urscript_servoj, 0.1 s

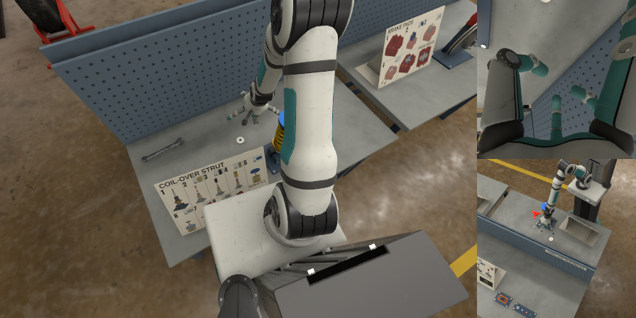R joints 11 35 123 1 -5 0, 585 -102 206, 44 -9 -89, 88 -18 45, 50, tips 0 -33 134, 113 -37 129, 19 27 134, -19 26 133, -113 -37 129. Torso joints 757. Base. Head -19 64. Camera 1 166 982, 42 -14 -90, -32 -95 0
servoj([0.1933, 0.6065, 2.1506, 0.0182, -0.0806, -0.0063])
rq_move(175)
set_thumb([0.000, -0.033, 0.134])
set_index([0.113, -0.037, 0.129])
set_middle([0.019, 0.027, 0.134])
set_ring([-0.019, 0.026, 0.133])
set_little([-0.113, -0.037, 0.129])
set_torso([0.757])
set_base([0.000, 0.000, 0.0000])
set_head([-0.3287, 1.1119])

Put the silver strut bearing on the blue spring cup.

servoj([0.1630, 0.7293, 2.0808, -0.1041, -0.0541, 0.1047])
rq_move(174)
set_index([0.113, -0.036, 0.129])
set_middle([0.019, 0.027, 0.133])
set_little([-0.113, -0.036, 0.129])
set_base([0.000, 0.000, -0.0001])
